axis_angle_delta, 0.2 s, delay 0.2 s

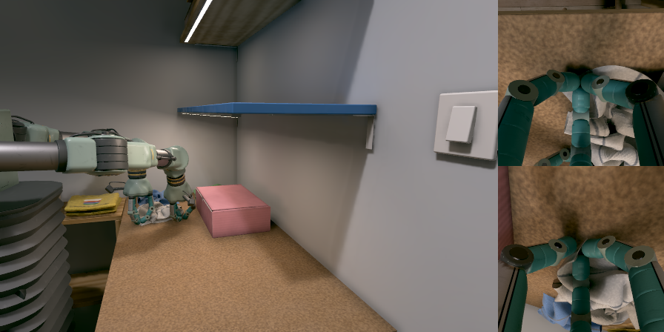R 541 260 14, 7 35 -93, -100 5 -6, 8, tips 0 -14 146, 9 5 144, -11 6 145. L 400 255 13, 0 -3 -100, -55 83 -3, 3, tips 0 9 144, 9 -5 145, -8 -5 144. Base. Camera 530 -834 385, 23 96 -17, 97 -23 1

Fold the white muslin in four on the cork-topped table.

right position: -0.1 0.1 -0.3; rotation: 0.30 0.67 0.68 0.1; gripper: 0.0; thumb: 0.0 1.2 -0.6; index: -1.2 -0.7 -0.7; middle: 1.5 -0.9 -0.9
left position: 0.0 0.0 -0.2; rotation: -0.26 0.96 0.04 0.1; gripper: 0.0; thumb: 0.0 -0.3 -0.1; index: -0.6 0.4 -0.3; middle: 0.6 0.4 -0.3
base: 0.0 0.0 0.0
